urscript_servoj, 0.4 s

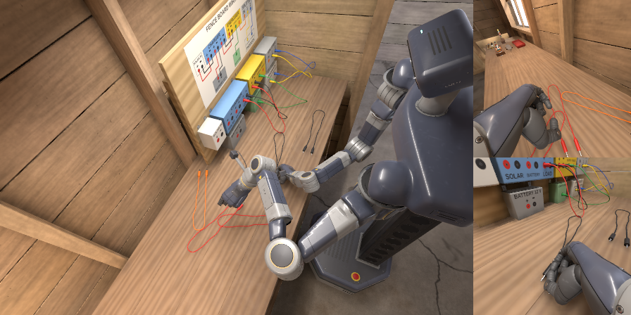R joints -46 17 -15 79 -46 -92 137, 448 47 5, 55 24 -80, 39 -92 -1, 0, tips 20 37 105, 19 52 107, 7 43 74, -10 40 66, -22 39 59. L joints 50 82 -94 103 37 -93 135, 553 280 180, 42 -13 -90, -29 -96 0, 11, tips 17 -29 107, 17 -65 108, 6 -43 74, -10 -41 66, -22 -39 59. Torso joints 637. Base. Camera 204 593 1047, 37 -46 -81, -89 -43 -16
servoj([-0.8019, 0.3022, -0.2560, 1.3709, -0.7958, -1.6136, 2.3873]) # right
rq_move(255) # right
set_thumb([0.020, 0.037, 0.105]) # right
set_index([0.019, 0.052, 0.107]) # right
set_middle([0.007, 0.043, 0.074]) # right
set_ring([-0.010, 0.040, 0.066]) # right
set_little([-0.022, 0.039, 0.059]) # right
servoj([0.8799, 1.4299, -1.6385, 1.7952, 0.6499, -1.6148, 2.3510]) # left
rq_move(227) # left
set_thumb([0.017, -0.029, 0.107]) # left
set_index([0.017, -0.065, 0.108]) # left
set_middle([0.006, -0.043, 0.074]) # left
set_ring([-0.010, -0.041, 0.066]) # left
set_little([-0.022, -0.039, 0.059]) # left
set_torso([0.637])
set_base([0.000, 0.000, 0.0000])

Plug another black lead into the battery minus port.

servoj([-0.8194, 0.2286, -0.2714, 1.4410, -0.8104, -1.6466, 2.4035]) # right
set_thumb([0.018, 0.042, 0.106]) # right
set_index([0.019, 0.051, 0.108]) # right
set_middle([0.007, 0.044, 0.073]) # right
set_little([-0.021, 0.039, 0.058]) # right
servoj([0.8789, 1.4309, -1.6368, 1.7947, 0.6515, -1.6160, 2.3501]) # left
rq_move(228) # left
set_index([0.017, -0.066, 0.108]) # left
set_middle([0.006, -0.043, 0.073]) # left
set_little([-0.021, -0.040, 0.058]) # left
set_base([0.000, 0.000, -0.0004])
